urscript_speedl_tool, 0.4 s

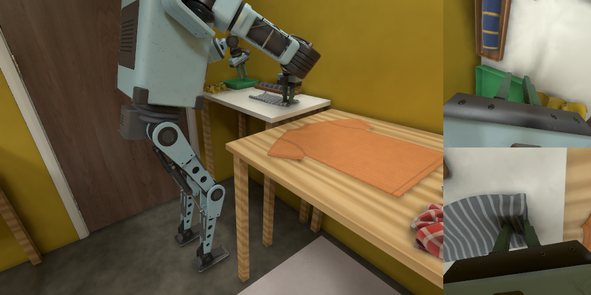R 300 308 1094, 0 100 1, 54 1 -84, 28. L 116 233 1433, 29 94 18, -80 34 -50, 25. Base. Camera 1127, -3 44 90, 100 6 0

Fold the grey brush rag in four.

speedl(in_tool([-0.001, 0.024, -0.012, 0.00, 0.00, 0.00]), a=5) # right
rq_move(163) # right
speedl(in_tool([0.000, 0.000, 0.000, 0.00, 0.00, 0.00]), a=5) # left
rq_move(198) # left
set_base([0.000, 0.000, 0.000])
